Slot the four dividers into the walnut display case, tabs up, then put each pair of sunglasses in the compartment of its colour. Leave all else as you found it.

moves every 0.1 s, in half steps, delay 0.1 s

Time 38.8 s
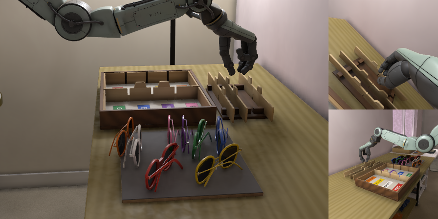C520 R554587583508600502595491531013t520540649i530572650m508573650r486548579e437546562

R549502504500524500500
R533500502500518500500
R516502501500510500500
hold
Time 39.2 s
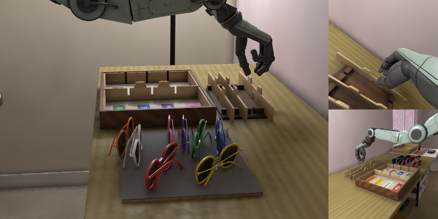C520 R565587584507600501599493512013t520540649i530572650m508573650r486548579e446533566

hold
hold
R500518500498500499500
R500536500
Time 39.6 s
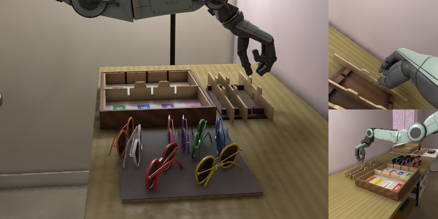C520 R566587584507600501599493511013t520540649i530572650m508573650r486548579e447532566

R500546500
R500548500
R498540499
R498530499
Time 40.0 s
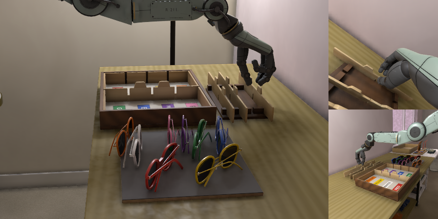C520 R566596584507600500599493511013t520540649i530572650m508573650r486548579e447531566

R500514500
R500504500
hold
hold
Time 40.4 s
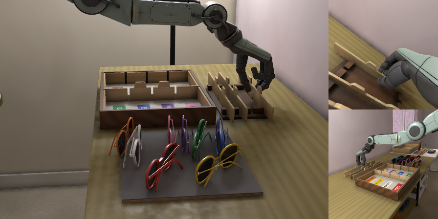C520 R566600584507600500599493511013t520540649i530572650m508573650r486548579e448530566

Rt500504500i500495500m500496500
Rt500506500i500494500m500495500
Rt500506500i500493500m500495500
Rt500505500i500494500m500494500
Rt500501500i500498499m500495500
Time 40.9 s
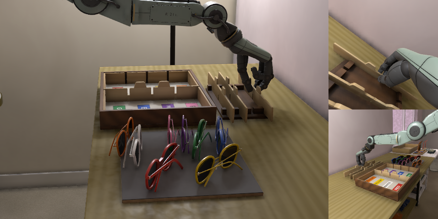C520 R566600584507600500599493511003t520545649i531566651m508567650r486548579e448530566

Rt500503499i499496498m500499499
Rt500508497i499495498m500499498r500500499
Rt501512496i499494498m499498498r500500496
R500492500t501513496i499493498m499496498
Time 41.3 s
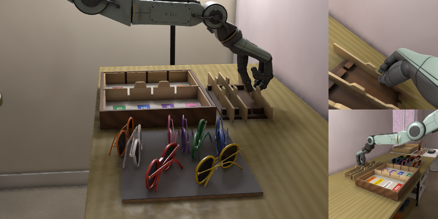C520 R566600584507600500599493511001t520545649i531565651m508566650r486548579e448530566

R500476500t501511496r500500496
R500452500r500500497
R500430500r500501497
R491426501r500501497
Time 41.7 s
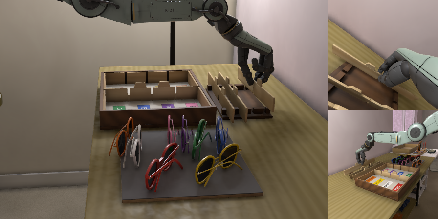C520 R566593584507600500599493511001t520545649i531565651m508566650r486548573e447532566

R475440500
R461454498t501511497r500501497
R448470498
R435488498502500501500
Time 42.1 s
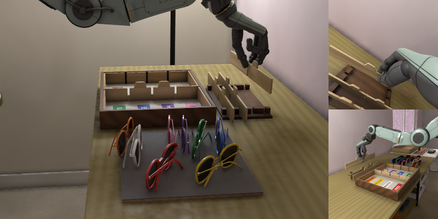C520 R558580583508600500599492511001t519545649i531564651m508566650r486550569e440542566

R427500497r500501498
R419502497501498503500
R411502496
R403502496501498503500
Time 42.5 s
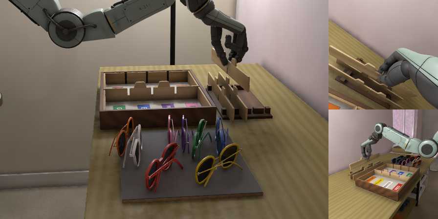C520 R543579583508600502599492511001t519545649i531564651m508566650r486551568e430553565

R400502497502498501500
R398502496
R399502494501498503500
R407508495
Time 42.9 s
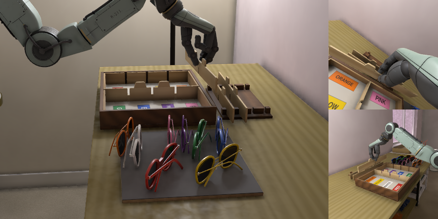C520 R518579582509600503599490512001t519545649i531564651m508566650r486551568e409569563

R420518495501498503500
R448526498
R477532499
R496524501
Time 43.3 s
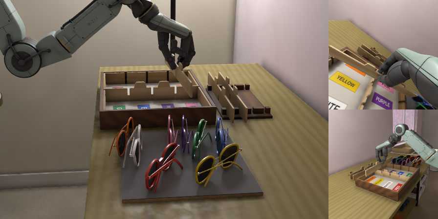C520 R506584581509600504599491513001t519545649i531564651m508566650r486551568e398574562

hold
R500500500499500502500
hold
hold
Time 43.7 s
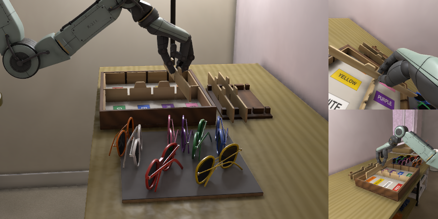C520 R506585581508600503599492513001t519545649i531564651m508566650r486551568e398574562

R501500498504504501500
R503502499505506504500
R501502498505508504500
R501500498506506502500
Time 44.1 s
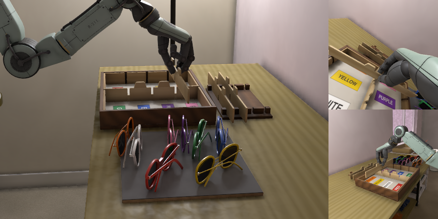C520 R506586581506600506599494509001t519545649i531564651m508566650r486551568e399574562

R500500500504504501500
R500500500501504503500
hold
R500502500
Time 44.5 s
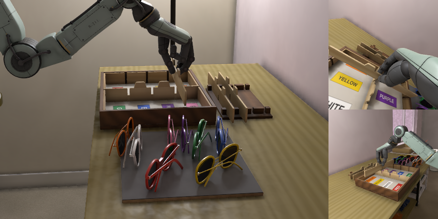C520 R506586581505600508600495506001t519545649i531564651m508566650r486551568e399574562

Rt502511497i498493498r500501500
R500502500
hold
hold
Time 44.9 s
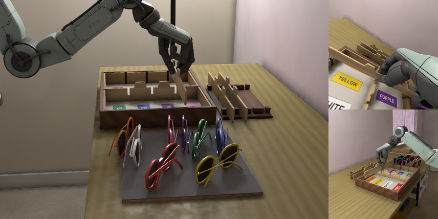C520 R506586581505600508600495506001t519545649i531564651m508566650r486552567e399574562

R500502500
R498506499
R498510499
R500508500
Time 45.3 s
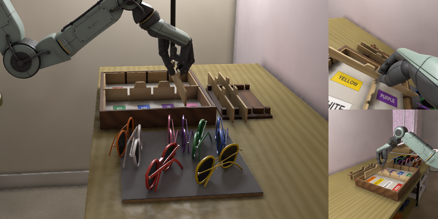C520 R506588581505600508600495506001t519545649i531564651m508566650r486552567e398574561

R502506501
R500504500
hold
hold
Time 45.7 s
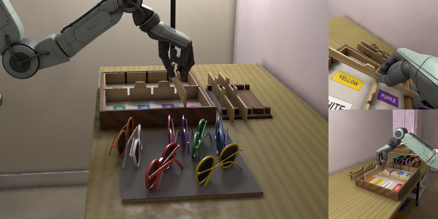C520 R506589581505600508600495506001t519545649i531564651m508566650r486552567e398574561

hold
R500494500
R500488500
R500486500503500499500
R500486500
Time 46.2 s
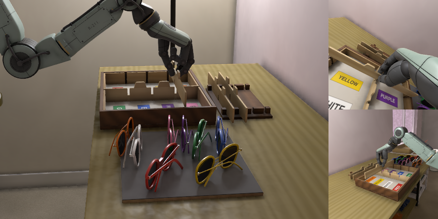C520 R506587581505600508600494506001t519545649i531564651m508566650r486552567e398574562

R500490500
R500494500
R500498500503500499500
R499498502
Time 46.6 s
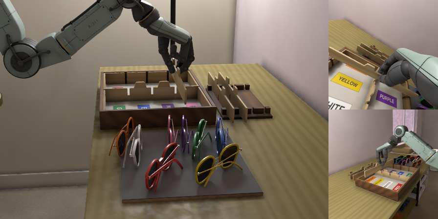C520 R506585581506599509600494506001t519545649i531564651m508566650r486552567e399574561

hold
hold
hold
R499502497501502498500
R499504497
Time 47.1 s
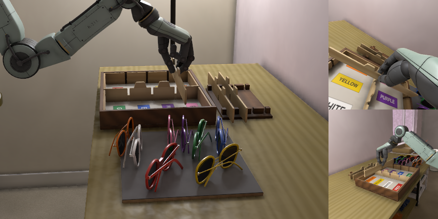C520 R506585581507599510600493505001t519545649i531564651m508566650r486552567e398574561

R500504500
hold
R500502500
hold
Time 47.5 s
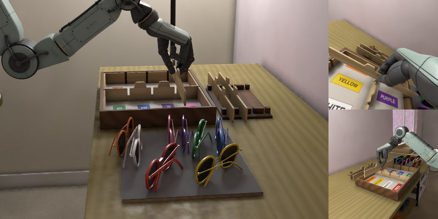C520 R506586581507599510600493505001t519545649i531564651m508566650r486552567e398574561

hold
hold
R500504500
R500508500
R500510500
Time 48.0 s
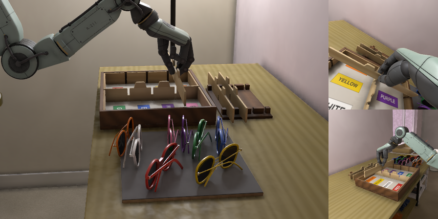C520 R506587581507599510600493505001t519545649i531564651m508566650r486552567e397574561

R500508500
R499506502
R499504502
R500502500
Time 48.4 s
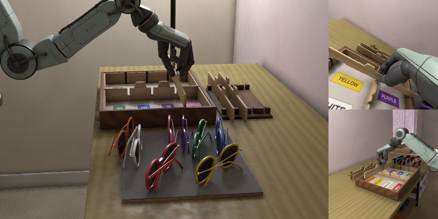C520 R506588581507599510600493505001t519545649i531564651m508566650r486552567e397575561

hold
hold
hold
R498502499
R499504497497500501500
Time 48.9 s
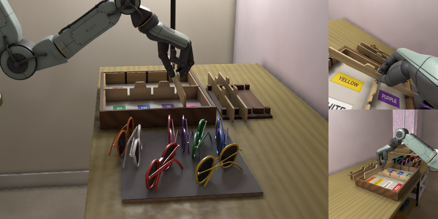C520 R506589581507599510600493505001t519545649i531564651m508566650r486552567e396575561

R500506500495500503500
R503506503493500502500
R503508503494500500500
R500508500
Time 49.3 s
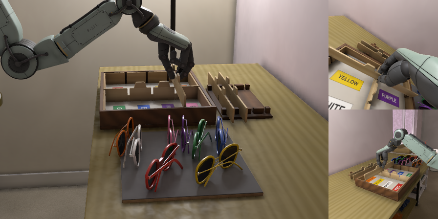C520 R506591582506600506600494505001t520545649i531564651m508566650r486552567e397575562

R497508501499500497500
R497510501499500497500
hold
hold
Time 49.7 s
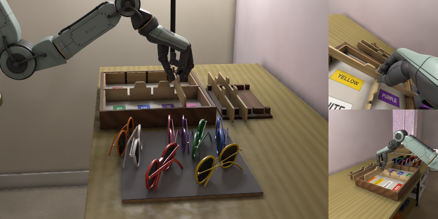C520 R506592582507600505600493505001t520545649i531564651m508566650r486552567e396575562

hold
Rt502509498i498494498m500497499
Rt501503499i499498499m500499499
Rt500499500i500501500m500501500
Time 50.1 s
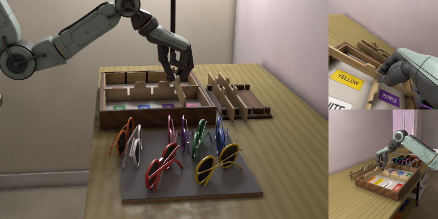C520 R506592582507600505600492505001t519545649i531564651m508566650r486552567e395575562

hold
Rt500499500i500501500m500501500
Ri500501500m500501500
Rt500497500i500503500m500503500
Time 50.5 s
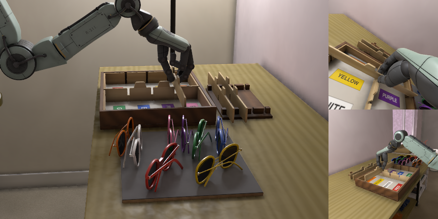C520 R506592582507600505600493505005t519543649i531566651m508568650r486552567e395575562

Rt500495500i500507500m500506500r500499503
Rt500497499i500507499m500504500r500497507
Ri500504499r500497508
Rr500498507
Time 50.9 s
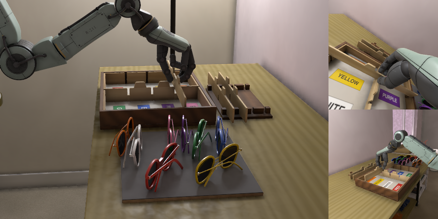C520 R506592582507600505600493505014t519540648i531573650m508573650r486549574e395575562

Rr500500505
R500500500498498499500
R500494500498494499500
R500488500496490499500r500500501
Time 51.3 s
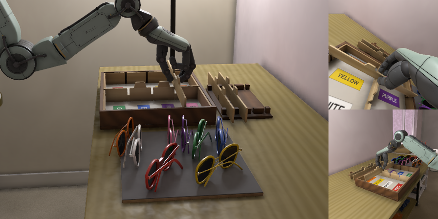C520 R506592582507600504599493507014t519540648i531573650m508573650r486549579e395575562

R500484500494484498500
R499482502494482498500
R498482499494480500500
R498484499494480500500
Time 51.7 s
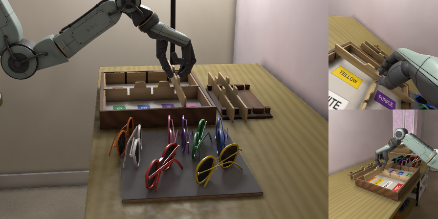C520 R506588582508600501597492521014t519540648i531573650m508573650r486549580e398574561

R496490494494480498500
R493496489494480498500
R491500489494480498500
R491502489492480498500
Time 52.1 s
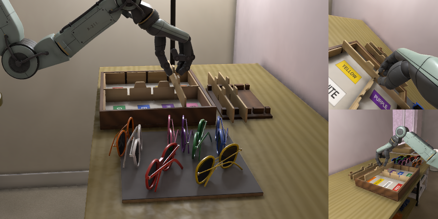C520 R505587580509600498594492534014t519540648i531573650m508573650r486549580e398574560

R491504489492482499500
R493504489494484500500
R496516492498488499500
R499530497
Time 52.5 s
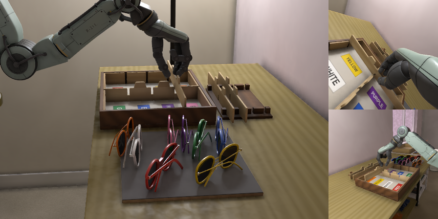C520 R503587578511599494588493547014t519540648i531573650m508573650r486549580e398574559

R498536499
R498538499
R500536500
R500534500
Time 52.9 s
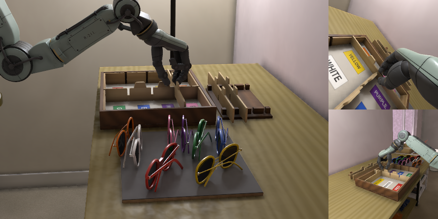C520 R503595577512599495587492548013t519540648i531572650m508573650r486549580e394576558

hold
R498514499
Ri500501501
hold
R498512499i500502502
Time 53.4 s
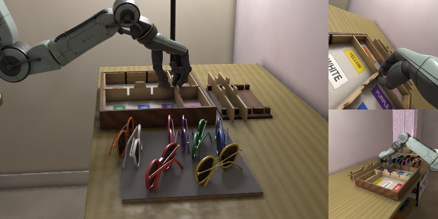C520 R503596578512599495587491548013t519540648i530570649m508573650r486549580e394576558

R498500499i501503502
R500482500
R508454501497502501500i501503500
R518436502500506500500i500500499
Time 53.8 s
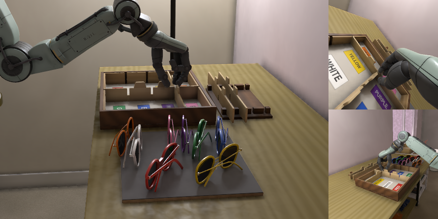C520 R504591577511599494588493548014t519540648i531573651m508573650r486549580e396575559

R549454505502512501500
R580482507503520503500
R596500508506522502500i500499500
R598506509506524500500
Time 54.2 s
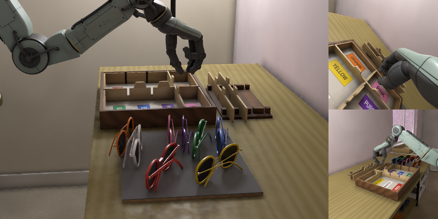C520 R516585579509599495592493538014t519540648i531573650m508573650r486549580e406570560

R594508508506524500500
R592506509506524500500
R588508508506522500500
R578508507504520499500
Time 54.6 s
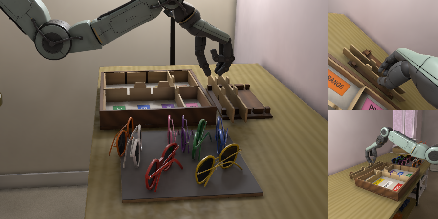C520 R539587581506600499598494519014t519540648i531572650m508573650r486549580e425558563

R558506504503516499500
R537502504503510497500
R518500502
hold
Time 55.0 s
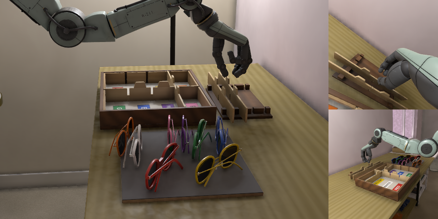C520 R548588582506600501599494511014t519540648i531572650m508573650r486549580e431552564

hold
hold
R500518500
R500534500
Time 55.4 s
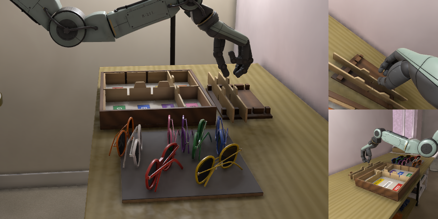C520 R548589582507600501599493511014t519540648i531572650m508573650r486549580e431552564

R498544499
R500544500
R500540500
R499528502
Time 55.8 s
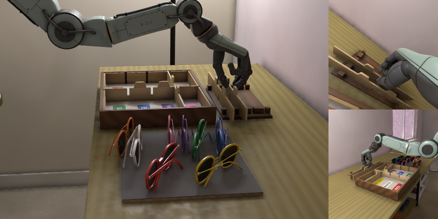C520 R548599582507600501599493511014t519540648i531572650m508573650r486549580e430554564

R497514501
R498504499
hold
hold
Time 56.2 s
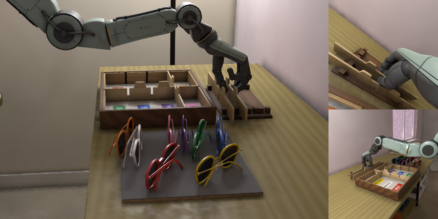C520 R548601582507600501599493511014t519540648i531572650m508573650r486549580e429554564

Ri500498500m500498500
Rt500504501i500494500m500495500
hold
Rt500505500i500494500m500495500
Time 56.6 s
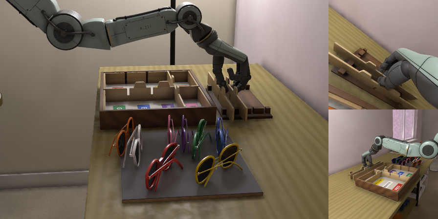C520 R548601582507600501599493511008t519541649i531568650m508569650r486549580e429554564

Rt500506500i500494500m500495500
Rt500502500i499498500m500495500
Rt500503499i499497499m500499500
Rt501507497i499495498m500499498r500500499
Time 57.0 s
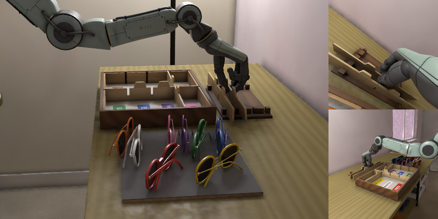C520 R548600582507600501599493511003t519543650i531565651m508565651r486549580e429554564

Rt501511496i499494497m500497497r500500496
R500500500t501512496i498493497
R500496500t501511497r500500496
R500482500t501510497r500500497
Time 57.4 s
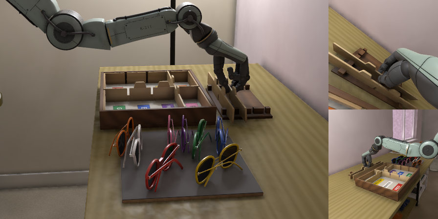C520 R548601582507600501599493510001t519545649i531565650m508565649r486549575e429554564

R500464500r500500497
R500440500r500501497
R496424501
R477424499i499494498m499495498r500501497
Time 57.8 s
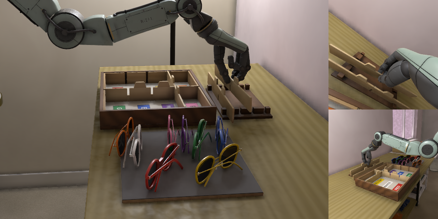C520 R548591582508600501599492510001t519545649i531564650m508566649r486550572e430553564

R452438499
R425464497502498501500r500501497
R407488495
R399502494
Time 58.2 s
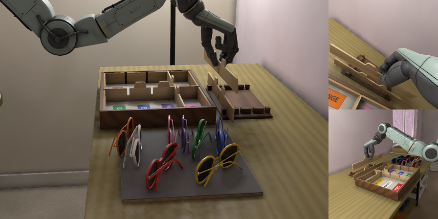C520 R535580581508600501599492511001t519545649i531564650m508566650r486551568e425558564

R396504496501498503500
R398502496
R399502494501498503500
R399502494
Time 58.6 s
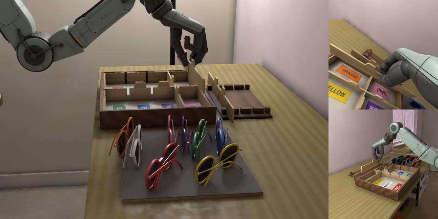C520 R513579580509600502599491512001t519545649i531564650m508566650r486551568e408569562

R401504495503498503500
R409512495
R423520496
R454528500
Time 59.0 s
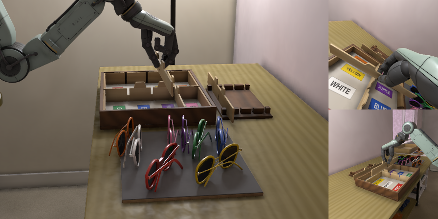C520 R490582579508600504599491513001t519545649i531564650m508566650r486551568e387578560

R483532501
R498522499
hold
hold
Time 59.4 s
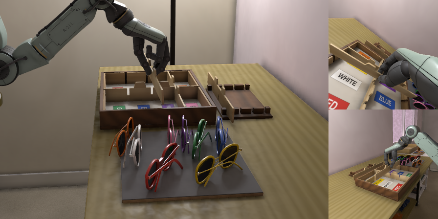C520 R488586579507600504599492513001t519545649i531564650m508566650r486551568e383579560

hold
R500500500501502503500
R500500500503506505500
R501500498503506505500
